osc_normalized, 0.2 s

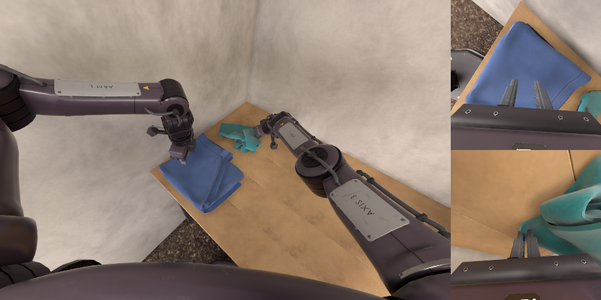R 775 -104 798, 53 22 -82, -38 93 0, 5. L 500 196 918, 11 9 -99, 99 -9 10, 30. Base. Head 6 52. Camera 130 9 1451, 62 6 -79, 10 -100 0

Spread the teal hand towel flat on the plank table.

[-0.031, -0.032, 0.015, -0.001, 0.007, -0.007, 1.00, 0.000, 0.003, -0.001, 0.000, 0.000, 0.000, 0.45, 0.000, 0.000, 0.000, 0.000, 0.000]
